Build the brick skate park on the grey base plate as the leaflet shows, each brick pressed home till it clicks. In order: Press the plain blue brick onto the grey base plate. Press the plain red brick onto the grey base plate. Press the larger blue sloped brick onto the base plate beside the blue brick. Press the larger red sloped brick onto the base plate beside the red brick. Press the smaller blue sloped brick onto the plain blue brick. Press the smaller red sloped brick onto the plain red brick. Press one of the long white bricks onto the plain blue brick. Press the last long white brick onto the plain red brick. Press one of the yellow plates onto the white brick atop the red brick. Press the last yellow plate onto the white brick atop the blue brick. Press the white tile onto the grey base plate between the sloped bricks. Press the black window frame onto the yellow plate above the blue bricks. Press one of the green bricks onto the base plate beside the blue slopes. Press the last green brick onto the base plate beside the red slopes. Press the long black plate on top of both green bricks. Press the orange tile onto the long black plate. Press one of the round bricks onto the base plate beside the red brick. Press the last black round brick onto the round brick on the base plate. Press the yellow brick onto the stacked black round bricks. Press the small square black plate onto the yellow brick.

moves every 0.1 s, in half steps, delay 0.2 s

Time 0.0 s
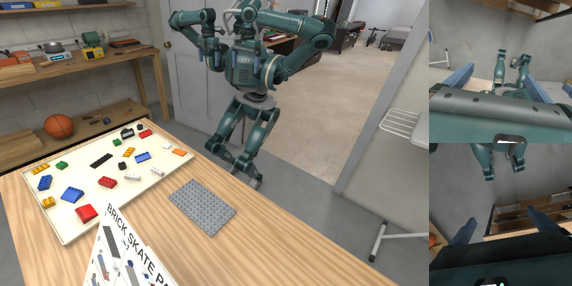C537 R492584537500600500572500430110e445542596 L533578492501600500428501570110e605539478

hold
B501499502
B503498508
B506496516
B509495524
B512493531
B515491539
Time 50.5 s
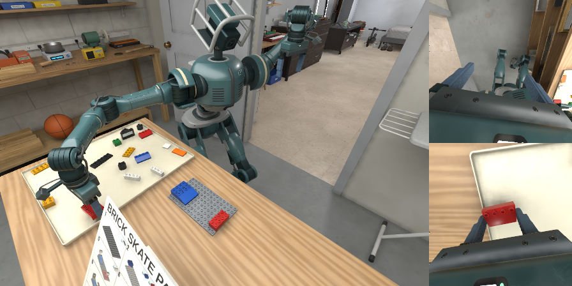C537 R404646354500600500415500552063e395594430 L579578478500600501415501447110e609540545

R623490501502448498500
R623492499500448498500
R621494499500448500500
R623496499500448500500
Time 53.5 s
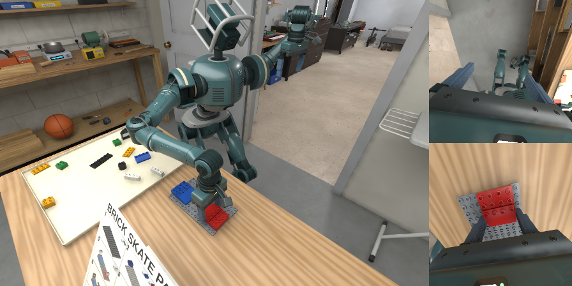C537 R497650355501600499434500425063e436599401 L579578478500600501415501447110e609540545

R500494500
R500484500
R498476500500500500465
R493482507
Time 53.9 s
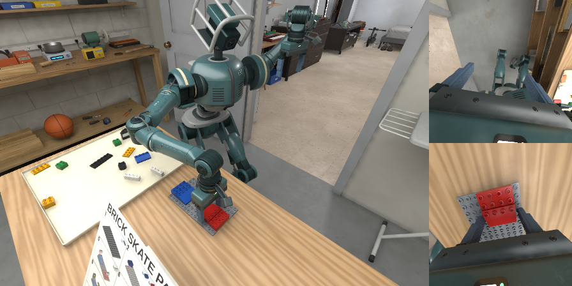C537 R497650355501600499434500425073e436598401 L579578478500600501415501447110e609540545

R488494513
R491500509
hold
R500506500
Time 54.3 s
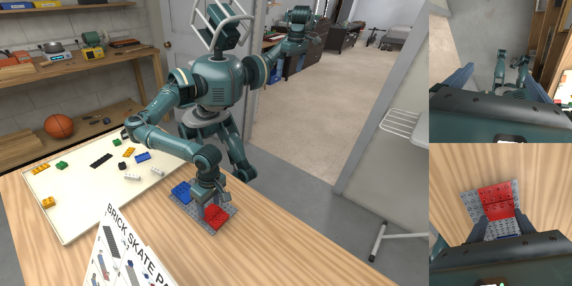C537 R496647356501600499433499425055e434597401 L579578478500600501415501447110e609540545

R500512500
hold
hold
hold
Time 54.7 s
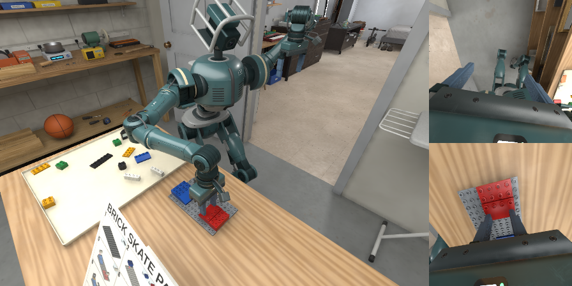C537 R495648356501600499434500425038e434598401 L579578478500600501415501447110e609540545

R500506500
R500510500
R500516500
R500522500
R498528500
R498534500
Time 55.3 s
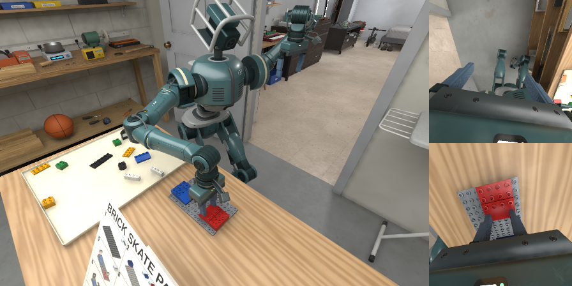C537 R495648356501600498434499425038e434598402 L579578478500600500415501447110e609540545

R498538500
R498542500
R498544500
hold
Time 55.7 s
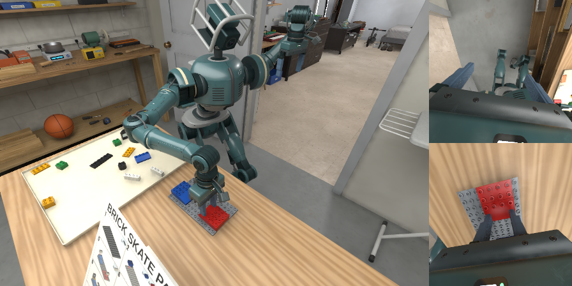C537 R495649356502600497434499425038e433598402 L579578479500600500415500447110e609540545

hold
R500512500502500502500
R500484502500500500500
R496464516
R492452533
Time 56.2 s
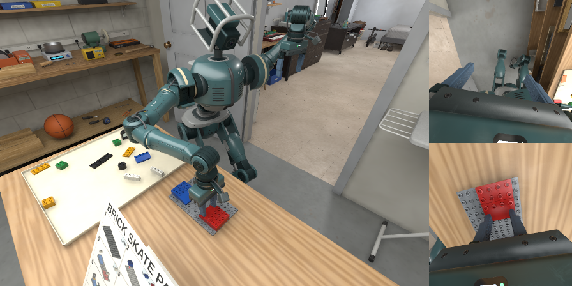C537 R495649356502600498434500425038e433599402 L579578478500600500415501447110e609540545

R486468551
R481486560
R483506552
R490518535
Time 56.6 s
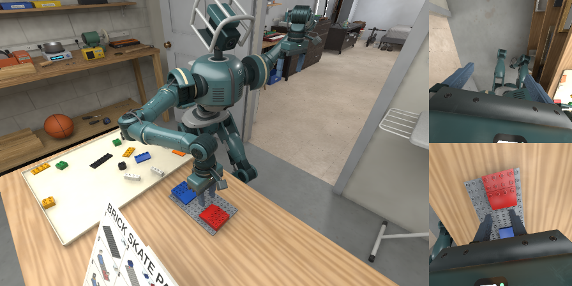C537 R494642363503600497434499425038e428596403 L579578478500600501415501447110e609540545

R496516516
hold
hold
B501500499
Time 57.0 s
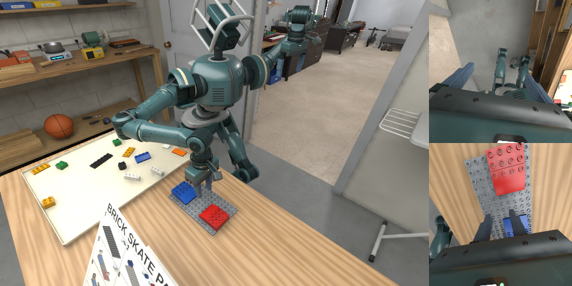C537 R491644371502600497434500425038e422597406 L579578478500600501415501447110e609540545

B507503491
B518508477
R500502498 B532514461
B544518448
B552520438
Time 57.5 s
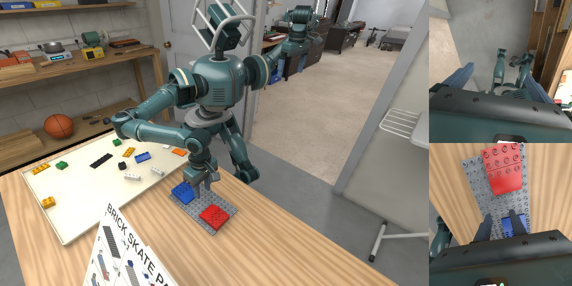C537 R489643369503600497431500427038e422597406 L580578474501600500413501450110e613540539

B556521432
B557521431
B554520435
B547518443
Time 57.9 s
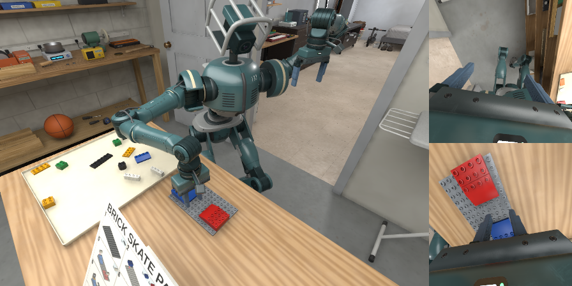C537 R481644359502600497420500440038e421597408 L589578446501600500406501466110e633540505

B536514455
B525510468
B511505485
B505503493
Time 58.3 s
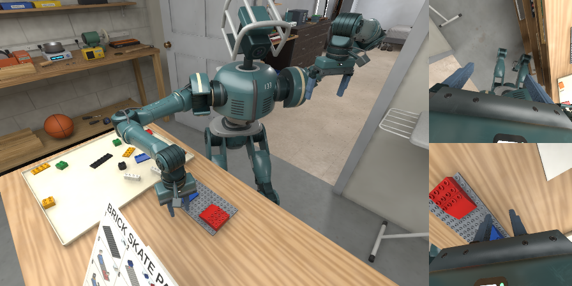C537 R472644350501600497411500455038e421597409 L593578417501600501402501482110e646540468

B506507490
B513514478
B520521467
B526526459
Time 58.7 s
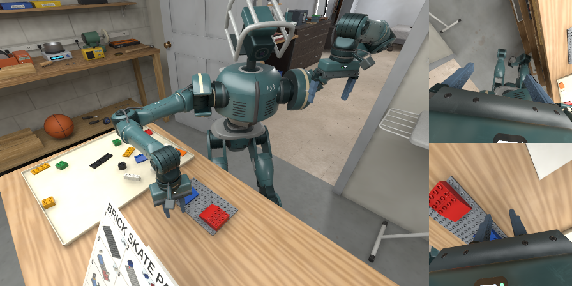C537 R469644350501600496409500459038e421597409 L593578412501600500401501486110e648540460

B530529453
B532532449
B534534446
B534533447
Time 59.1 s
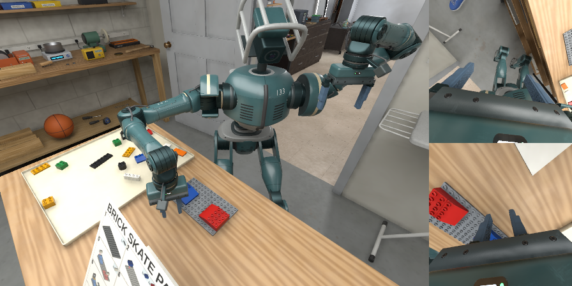C537 R466644349501600496405500469038e425597414 L597578397501600500400501498110e657540438

B533531448
B530529451
B526526457
B521522466
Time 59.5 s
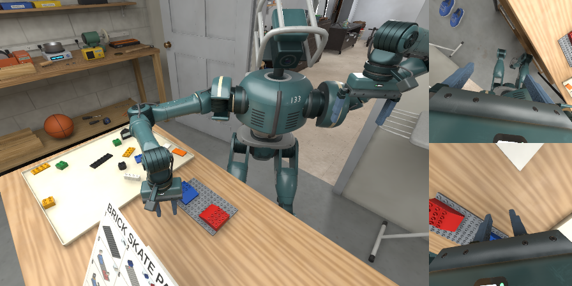C537 R462644349500600496401500485038e432597420 L598578375501600500401501514110e664540407

B516516475
B509509485
hold
R500500502
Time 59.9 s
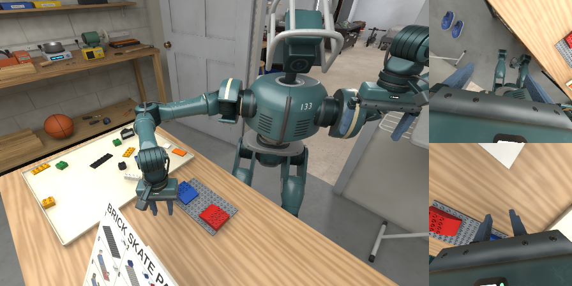C537 R459644349500600496400500496038e437597423 L598578360501600500403501524110e667540385

hold
hold
hold
hold
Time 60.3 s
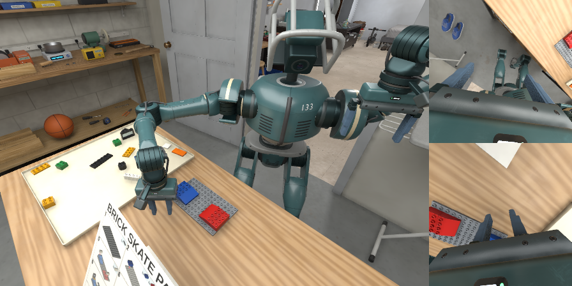C537 R459644349500600496400500497038e437597423 L597578359501600500403501525110e667540383

R497492508500498500540
R492486517500496500540
R482480534500492500540
R474482549500488500532
R465482570502484500500
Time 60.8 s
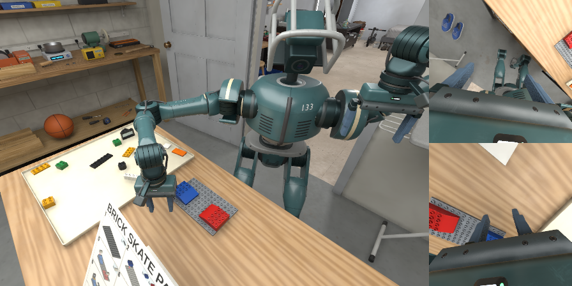C537 R458642352500600496400500494054e437597425 L597578359501600500403501525110e667540383

R457484585502480498500
R452488593502480498500
R452492595502480500500
R452494597502480500500
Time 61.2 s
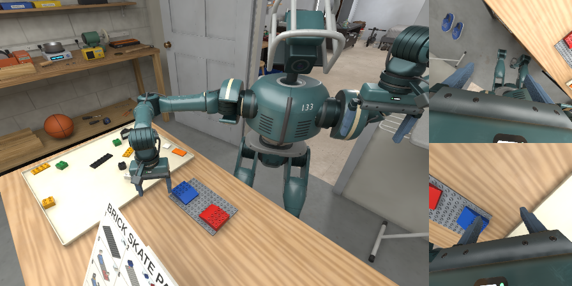C537 R449638367500600497402500482082e434595440 L597578359501600500403501525110e667540383

R452494595502480500500
R452496595502478500500
R452498595502478500500
R452500595502480498500
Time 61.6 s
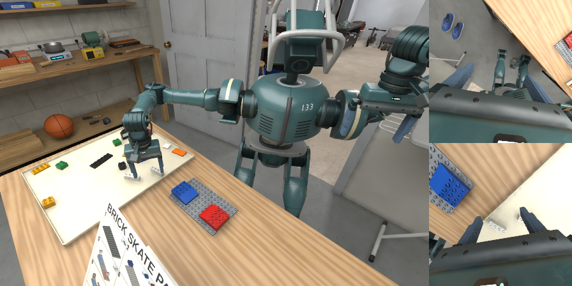C537 R439637388500600498406499467082e435593461 L597578359501600500403501525110e667540383

R450502597502480500500e534498581
R452506593502480500500
R455510589502480500500
R462514578502482500500
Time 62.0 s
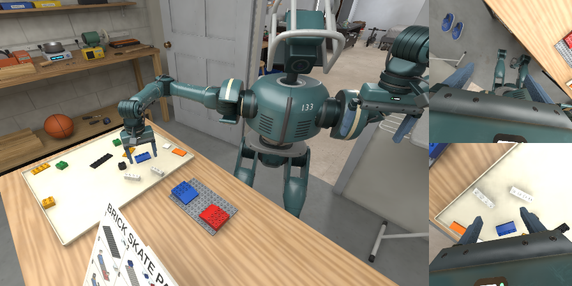C537 R428637408500600499412500453082e442591480 L597578359501600500403501525110e667540383

R470520561502486500500
R482524534502492500500
R492524513
R498514502500498500500
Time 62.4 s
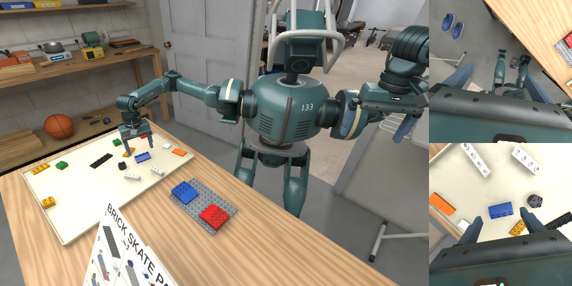C537 R420641423500600500418500443082e449590492 L597578359501600500403501525110e667540383

hold
hold
hold
R502512500
R502524500498502502500
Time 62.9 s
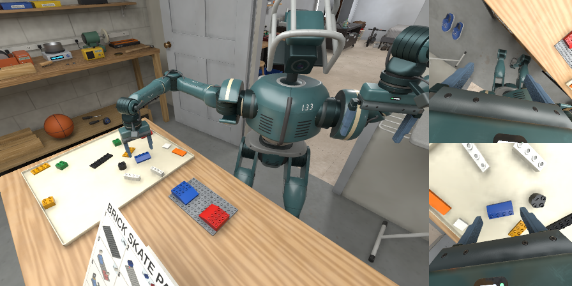C537 R420643424500600500419500442082e450590493 L597578359501600500403501525110e667540383

R502534500e502506502
R500536500e500506500
R500528500e498506498
R500516502e500504500
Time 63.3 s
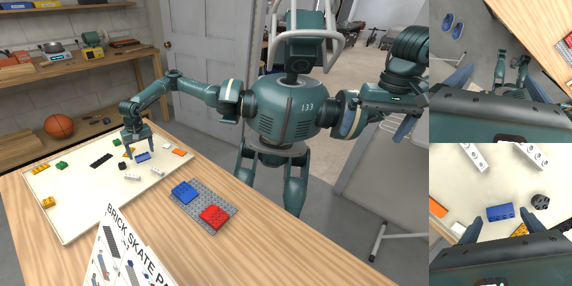C537 R420648424500600499418499443082e451590494 L597578359501600500403501525110e667540383

R500506500e500500500
Re500500500
hold
hold
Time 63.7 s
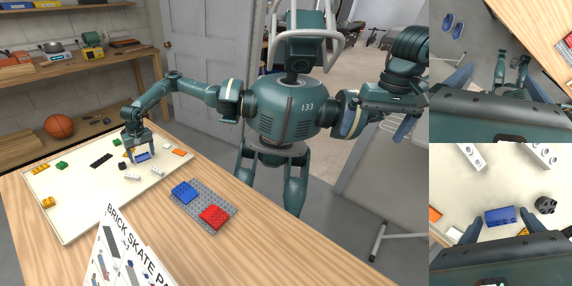C537 R420652424500600499418499443082e450591494 L597578359501600500403501525110e667539383

R500498500500500500460
R500498500500500500460
R500500500500500500460
R500500500500500500460
R500500500500500500460
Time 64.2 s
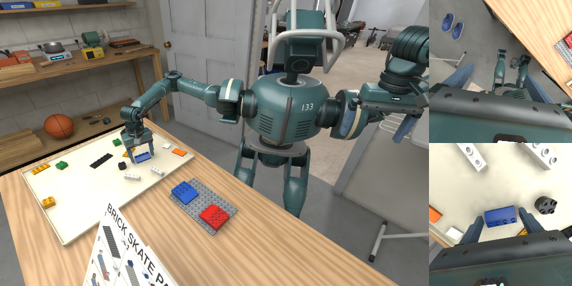C537 R420652424500600499418499443072e450591494 L597578359501600500403501525110e667540383

R500500500500500500490
R500494500500500500490
R500482500500500500490
R511472489500498500500
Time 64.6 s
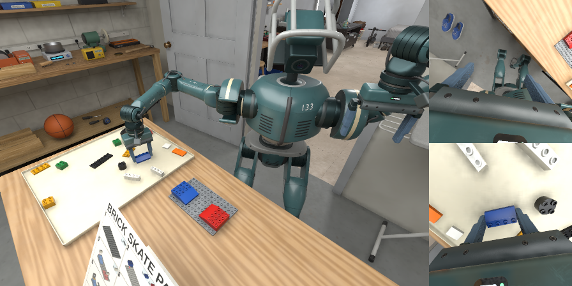C537 R420652424500600499418499443063e450591494 L597578359501600500403501525110e667540383

R529468473500496500500
R548468454500494500500
R562472441502492500500
R571476432502490498500
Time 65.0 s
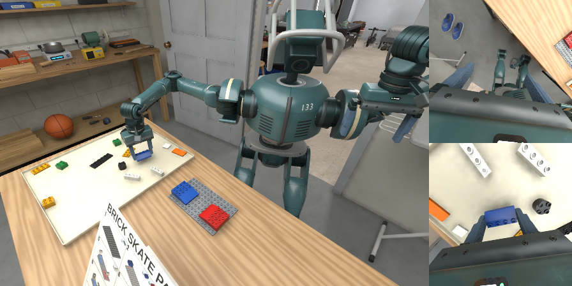C537 R423647421499600499419499441063e450591493 L597578359501600500403501525110e667540383

R573480428500490498500
R578484425500490500500
R578486427500490500500
R578488427500490500500
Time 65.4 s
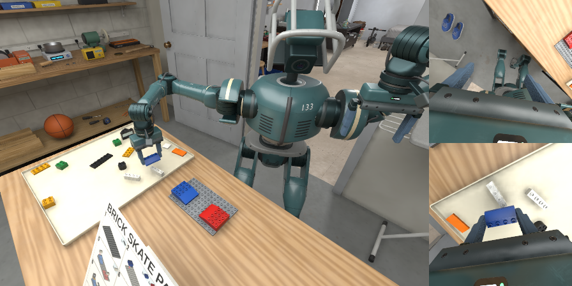C537 R437641408500600500423500436063e444591483 L597578359501600500403501525110e667540383

R578490427500490500500
R578496425500490498500
R574498426500490498500
R566504436500492500500
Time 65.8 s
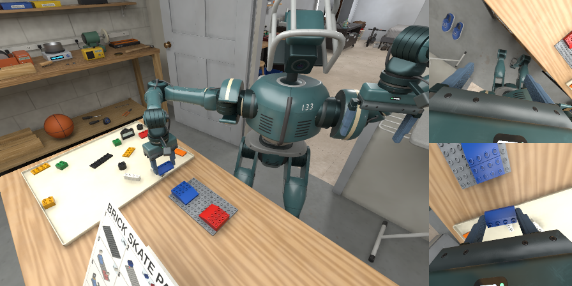C537 R455638392499600500428500431063e436593465 L597578359501600500403501525110e667539383

R557512447498494500500e496504421
R539520464498494500500e500500450
R518522484
R504520497
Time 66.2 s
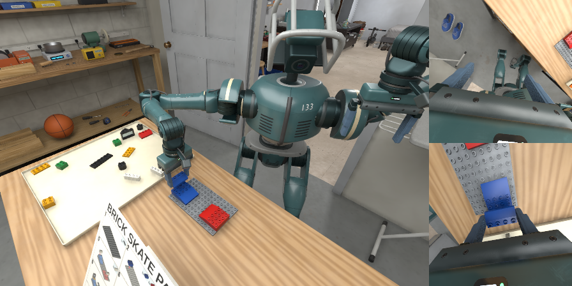C537 R469639379500600500432500426063e434595445 L597578359501600500403501525110e667539383

hold
hold
hold
R500504500
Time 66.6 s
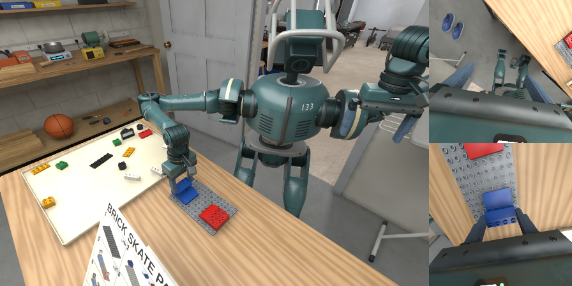C537 R471643377500600500433500425063e434595442 L597578359501600500403501525110e667539383

R502508498498500500500
R502508500
R500506500
R500508500
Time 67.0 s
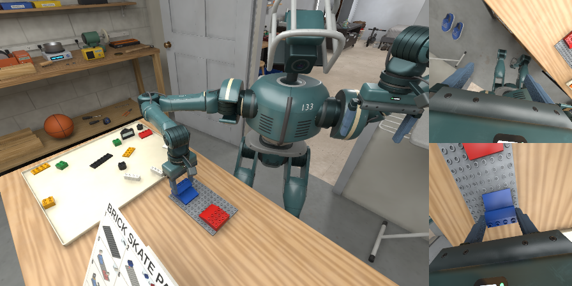C537 R472644376500600499434499425063e434595442 L597578359501600500403501525110e667539383

R500508500
hold
hold
R500506500
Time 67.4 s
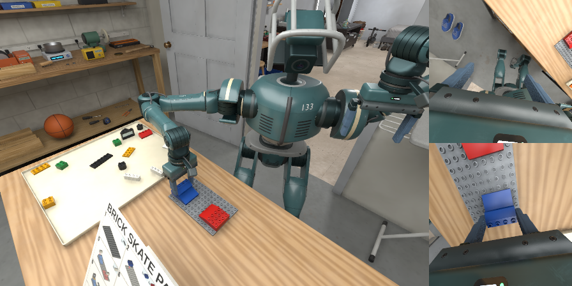C537 R472645376500600499433499425063e434596442 L597578359501600500403501525110e667539383

R500510500
R500516500
R500522500
R500526500
R498524500
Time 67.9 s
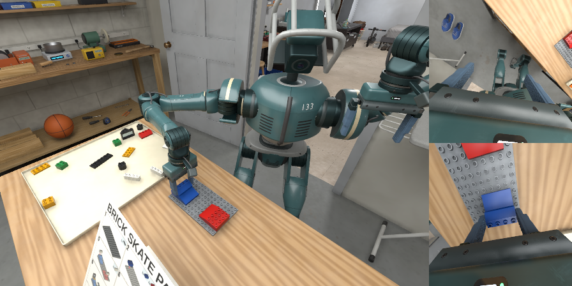C537 R472646376500600499433499425063e434596442 L597578360501600500403501525110e667539383

R498524500
R498526500
R498526500
hold
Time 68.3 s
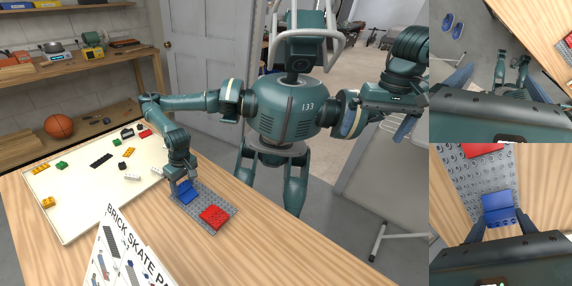C537 R472647376500600499434499425063e434596442 L598578360501600500403501525110e667539383

hold
R498512500500500502510
R500500500
R500496500
R500490500500500500515
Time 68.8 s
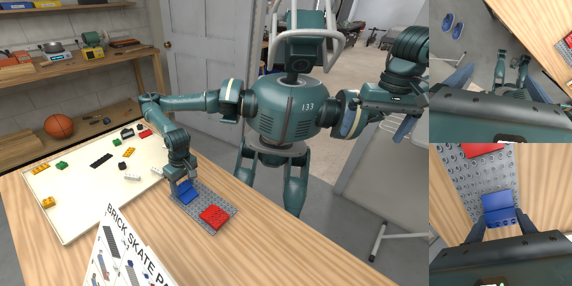C537 R472647376500600499433499425066e434596442 L597578359501600500403501525110e667540383

R500472500
R500456502500504500500
R487454521500524500496
R472464545500546500500
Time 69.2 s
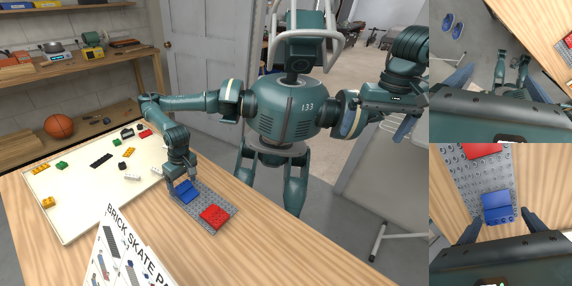C537 R472643376500600499433499426086e434596442 L597578359501600500403501525110e667540383

R460476564500564500500
R453484575500572500500
R452488579500574500500
R452490579500574500500
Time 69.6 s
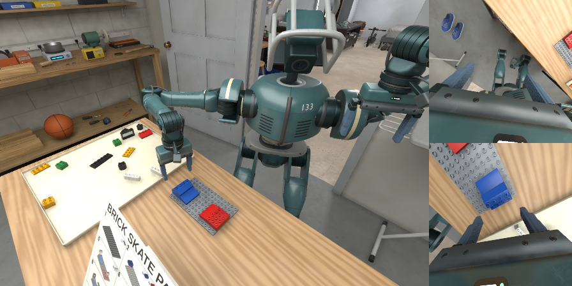C537 R465636387500600499411499454082e434594452 L597578359501600500403501525110e667539383

R450490578500576500500e532496599
R450492578502574500500e537500591
R452494579502574500500e542502586
R450494578502576500500e546500582
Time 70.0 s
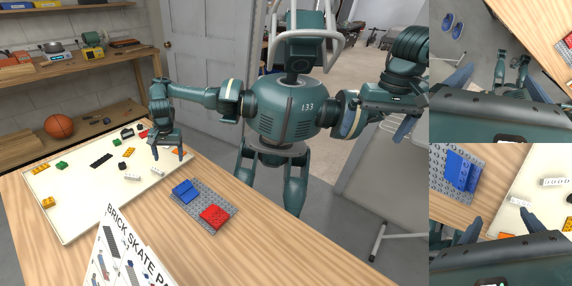C537 R454634403500600499400500509082e439592475 L597578359501600500403501525110e667540383

R450496578500574500500e551498575
R452496579502574500500
R452496579502574500500e556478565
R450498578502574502500
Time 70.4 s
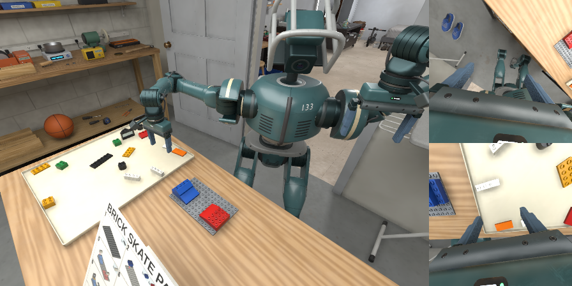C537 R444633420500600499420500560082e450592493 L597578359501600500403501525110e667540383

R450498578502574502500
R450498578500574500500
R452500579500574500500
R452502581500576500500e539494527
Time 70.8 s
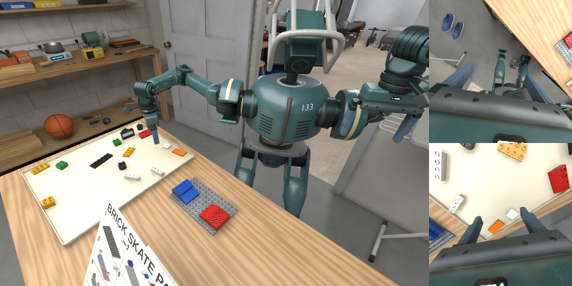C537 R433632437500600500464500593082e461588505 L597578359501600500403501525110e667540383

R452504579502576500500e532500522
R452504579502574500500e524498515
R453506575502570502500e521498513
R457508569500564502500
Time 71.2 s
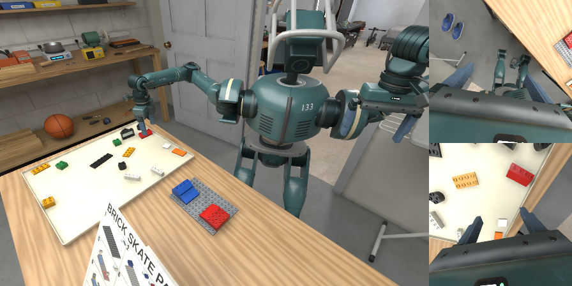C537 R422632454500600500520500598082e470587511 L597578359501600500403501525110e667540383

R465512556500554500500
R473516543500544500500
R483520524502528500500
R495522509502512500500
